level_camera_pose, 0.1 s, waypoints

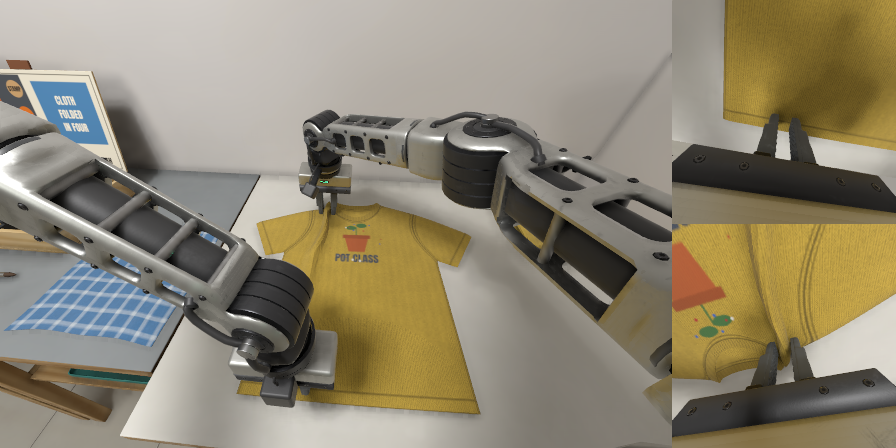R -21 414 502, 1 99 12, -100 0 9, 19. L -56 410 118, 0 100 0, 100 0 -9, 16. Base. Head -12 43. Camera 1229, 0 68 73, 100 0 0
R495604375501599512400500509019 L486603280500600500600500491016 B500500500 E500500

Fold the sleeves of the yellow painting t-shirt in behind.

R495605375500599512400499509016 L486603279500600500600500490013 E501497
